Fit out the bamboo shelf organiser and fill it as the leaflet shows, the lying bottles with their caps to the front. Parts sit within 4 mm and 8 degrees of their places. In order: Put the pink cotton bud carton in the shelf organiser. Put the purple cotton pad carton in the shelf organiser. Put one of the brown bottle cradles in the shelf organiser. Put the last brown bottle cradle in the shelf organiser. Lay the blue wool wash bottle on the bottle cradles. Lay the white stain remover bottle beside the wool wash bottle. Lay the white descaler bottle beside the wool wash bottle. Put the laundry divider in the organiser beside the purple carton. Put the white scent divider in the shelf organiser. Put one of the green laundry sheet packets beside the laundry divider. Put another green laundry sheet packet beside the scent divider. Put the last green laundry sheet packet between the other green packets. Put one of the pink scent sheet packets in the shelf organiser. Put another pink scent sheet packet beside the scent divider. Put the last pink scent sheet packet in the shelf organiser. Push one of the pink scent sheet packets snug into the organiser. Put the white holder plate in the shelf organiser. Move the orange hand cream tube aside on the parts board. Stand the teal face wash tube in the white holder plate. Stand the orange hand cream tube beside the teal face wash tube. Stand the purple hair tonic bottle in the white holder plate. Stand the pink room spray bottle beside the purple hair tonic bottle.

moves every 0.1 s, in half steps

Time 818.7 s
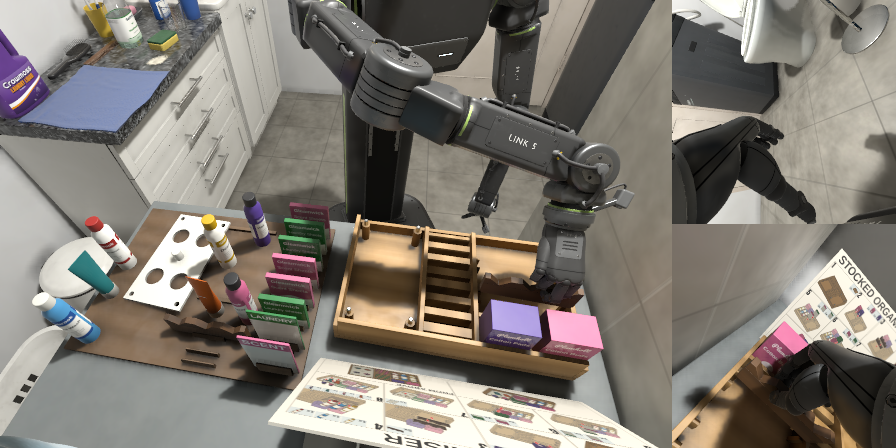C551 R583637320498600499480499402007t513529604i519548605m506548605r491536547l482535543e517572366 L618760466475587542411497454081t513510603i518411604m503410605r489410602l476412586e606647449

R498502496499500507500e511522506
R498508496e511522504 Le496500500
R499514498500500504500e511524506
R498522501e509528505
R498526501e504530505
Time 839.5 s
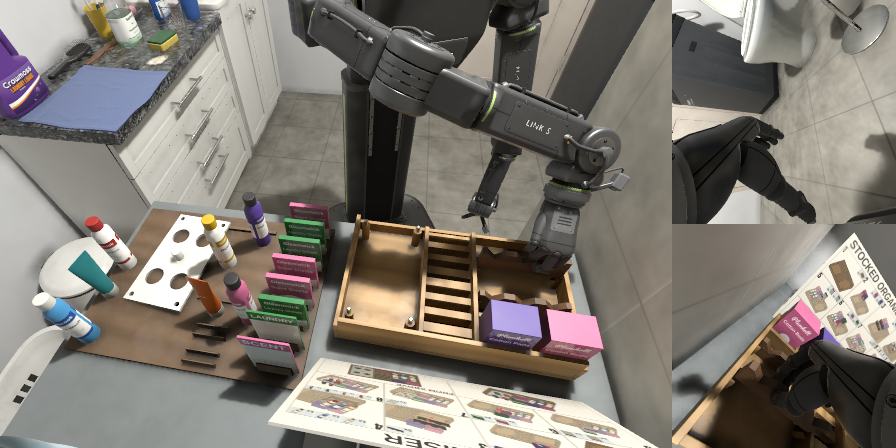C551 R586641336494600508474506404007t513528604i521547606m505549605r492536547l481535542e524569370 L618760465475587542411497454081t513510603i518411604m503410605r489410602l476412586e607647449

R499524503
hold
R498508501
hold
hold
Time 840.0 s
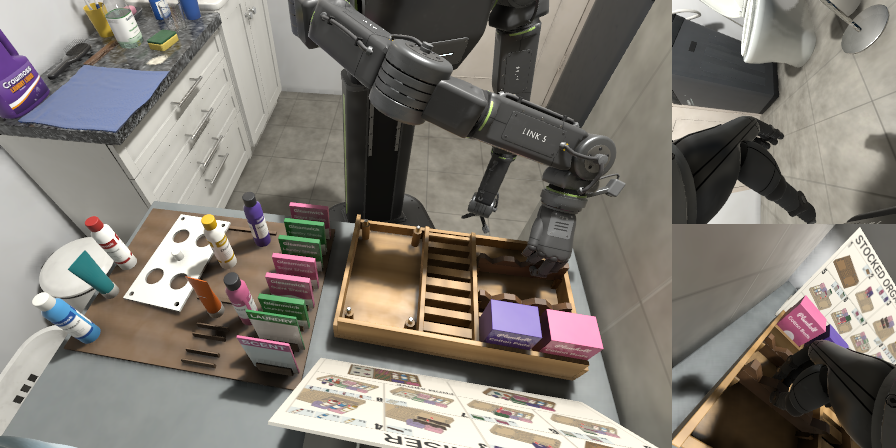C551 R587644336494600507474506403007t513528604i521547606m505548605r492536547l481535542e525572370 L618760466475587542411497454081t513510603i518411604m503410605r489410602l476412586e606647449

hold
R497506503497500503500
R497512503494500507500
R499518503493500510500
R499516503493500508500e523506512
R499514503
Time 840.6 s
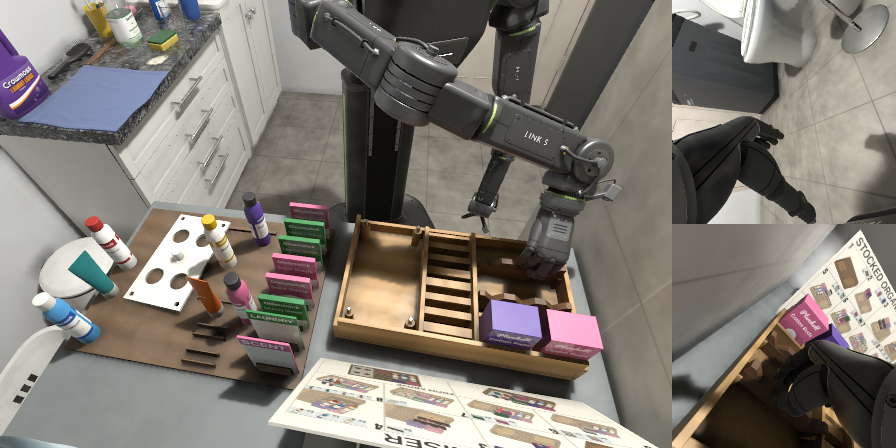C551 R586647337490599504474502403007t513528604i521547606m505548605r492536547l481535542e527574371 L618760466475587542411497454081t513510603i518411604m503410605r489410602l476412586e606647449

R496510502
R498508501498500501500i497492497
Rt502509497i498494497m500496498
Rt501503499i499498499m500499499
Rt500499500i501501500m500501500
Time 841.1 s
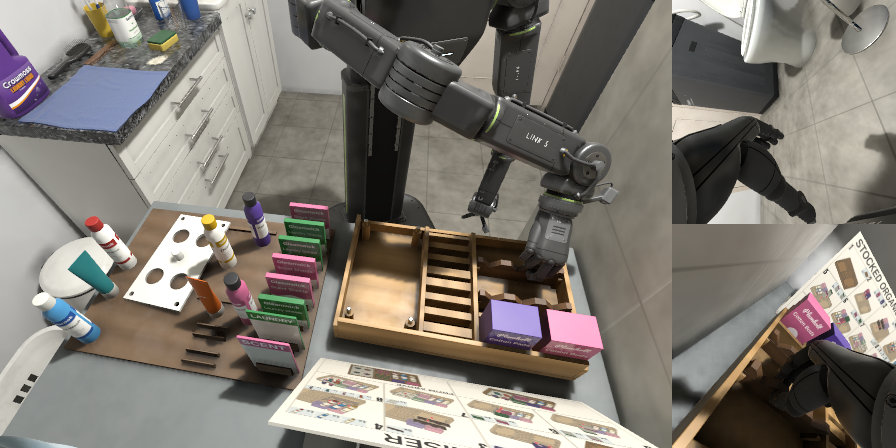C551 R586648337488599503474499403007t513528604i520547605m506548605r492536547l481535542e529575372 L618760466475587542411497454081t513510603i518411604m503410605r489410602l476412586e607647449

Rt500499500i501502500m500502500
Rt500498500i501502500m500502500
Rt500498500i500503500m500503500
Rt501497500i500504500m500504500
Rt500498500i500504500m500504500r500499501l500500501
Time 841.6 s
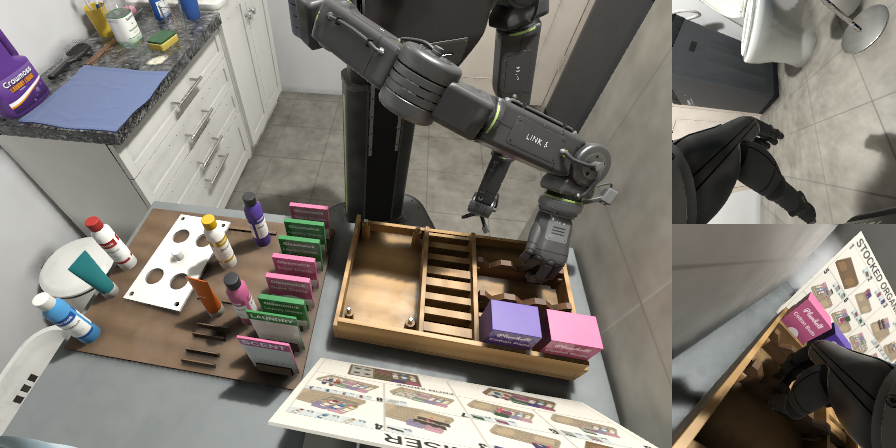C551 R586649336488599503474500403014t513525604i521551605m505552605r492536547l481535542e529575372 L618760465475587542411497454081t513510603i518411604m503410605r489410602l476412586e607647449

Rt500499500i499504500r500498503l501498502
Rt500501500r500499505l500499503
R497494503i499501500l501499505
R497474503r500500502l500499504
R495450502497500497500r500500503e491456495
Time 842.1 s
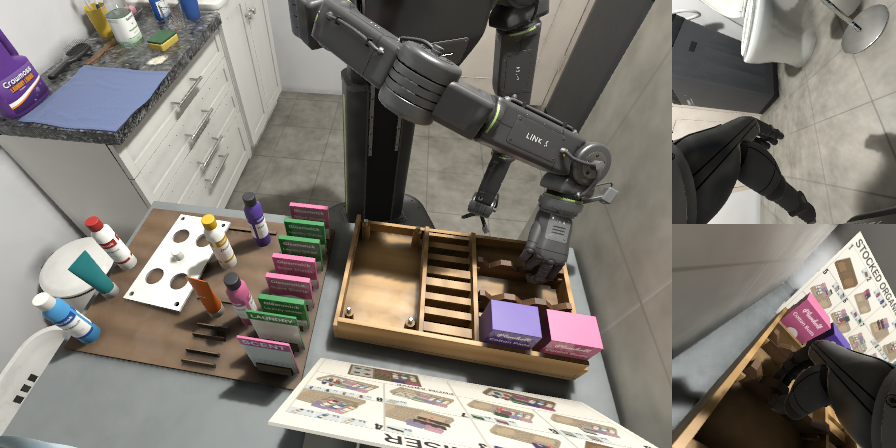C551 R586648337488599503474499403017t513524604i520555605m506555605r492534552l482533547e528574372 L618760465475587542411497454081t513510603i518411604m503410605r489410602l476412586e607647449

R486422498488500488500l500499502
R470406492478500479500t500496500i500503500m500503500
R440406479475504474500t500491500i500509500m500509500r500500502
R412422465478508475500t500486500i500514500m500514500l501500501e402414476
R389448454485510481500e400422484
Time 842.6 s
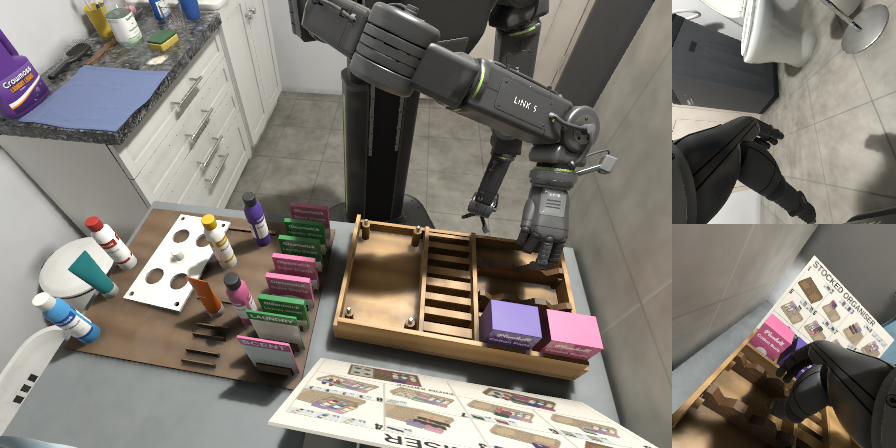C551 R579630333502599489472490405033t513517604i520562605m506563605r492534555l482532549e515558367 L618760466475587542411497454081t513510603i518411604m503410605r489410602l476412586e606647449

R377470446492512486500e400440488
R371484444495512489500e391464488
R369490443496512491500e390480490
R369492443497512493500t500499500e390488495
R370492445497512493500e385500499
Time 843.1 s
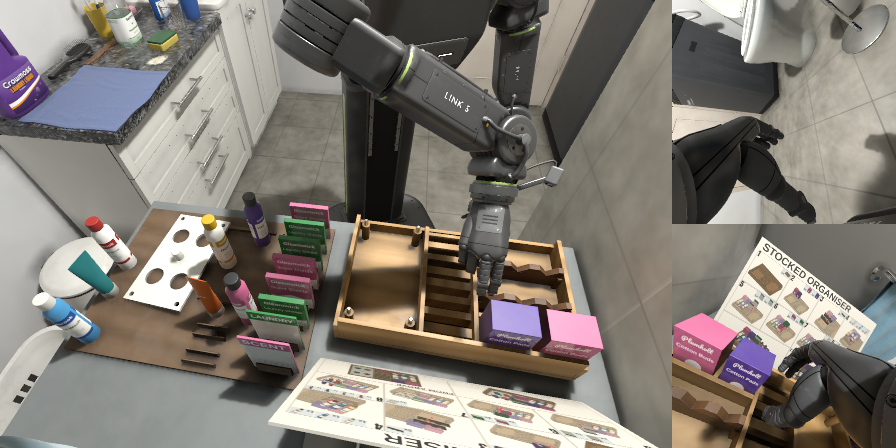C551 R553626320510598483463488408046t513510604i520569605m506569605r492534555l482532550e492549364 L618760465475587542411497454081t513510603i518411604m503410605r489410602l476412586e606647449

R370490447497512493500
R368490450496512491500
R367490453496512491500
R367490457496512491500
R366490462496512491500e385530532
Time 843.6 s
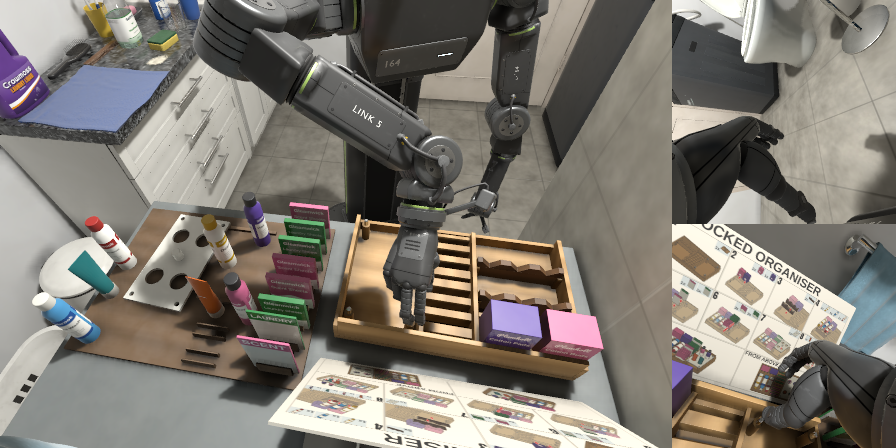C551 R525624309515597480455489411047t513510604i520569605m506569605r492534555l482532550e467551367 L618760465475587542411497454081t513510603i518411604m503410605r489410602l476412586e606647449

R364490467494514492500e381546538 Le500500500
R363490470494514492500e385550546
R361490473494514492500e394550552 Le496500500
R360490478493512490500e404544559
R361490484493512490500 Le505500498
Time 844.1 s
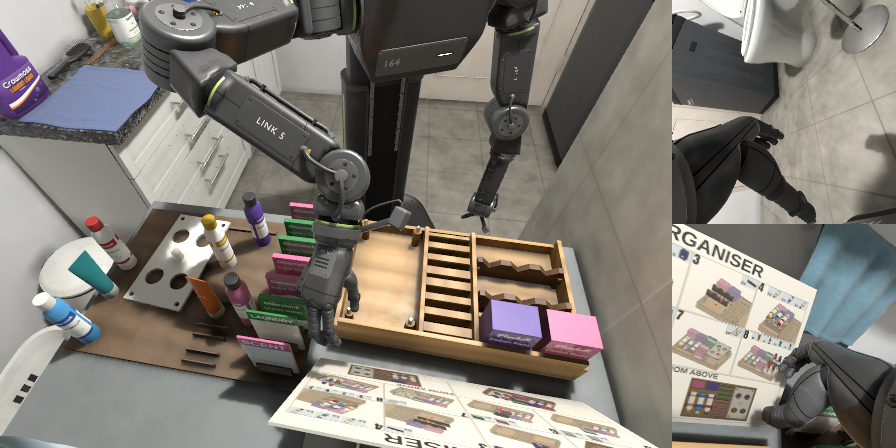C551 R496622301520595475446489417047t513510604i520569605m506569605r492534555l482532550e443560377 L618759465475587542411497454081t513510603i518411604m503410605r489410602l476412586e606647449

R363488487495512489500
R361488493496514491500
R360490497496514491500
R360490502494514492500
R362488505494512492500
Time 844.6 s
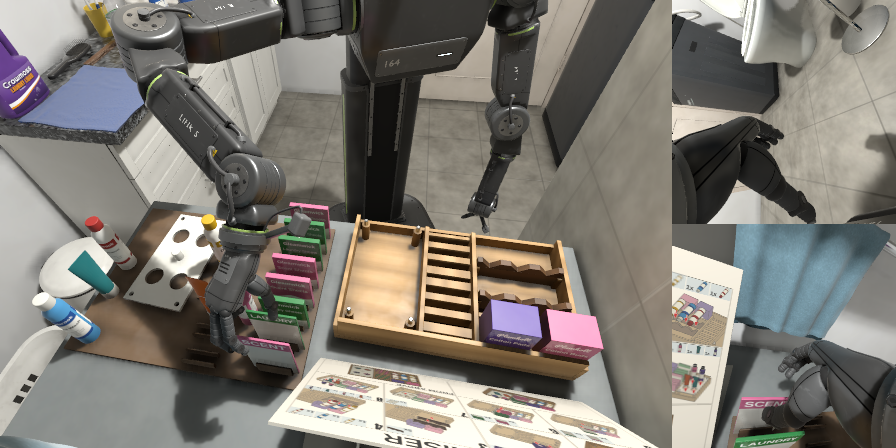C551 R466620299524592470438491422047t513510604i520569605m506569605r492534555l482532550e428565391 L618759465475587542411497454081t513510603i518411604m503410605r489410602l476412586e606647449

R362488510493514490500
R362488514495514489500
R361490519495514489500
R361488523494512492500
R364488529494512492500
